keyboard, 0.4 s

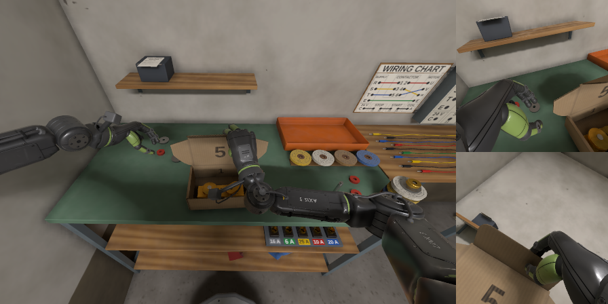R 3 345 433, -24 38 89, -10 -92 37, 0, tips 15 40 123, 25 55 125, 7 52 124, -10 43 55, -22 41 51. L -255 395 441, 49 86 11, 5 10 -99, 34, tips 15 -23 124, 24 -71 125, 6 -71 126, -10 -40 66, -21 -39 60. Base. Camera 595, 0 69 72, 100 0 0

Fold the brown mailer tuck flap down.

R> f29 s1 i15 j4 thumb 0 -3 1 index 0 -1 0 middle -1 -2 -2
